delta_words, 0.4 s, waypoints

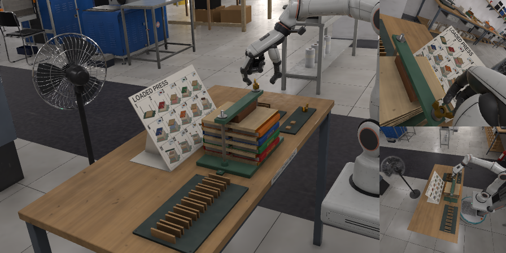R 232 524 1513, -1 100 0, -100 -1 -5, 42, tips 20 24 169, 21 113 170, 9 61 102, -14 58 89, -31 56 80. Base. Camera 762, -3 41 91, 100 8 0

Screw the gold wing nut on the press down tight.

R right 18 up 2 away 24 tipnear 1 tipright 1 open 7t502494507i500503509m500501502r500499505l500500503 B500500500
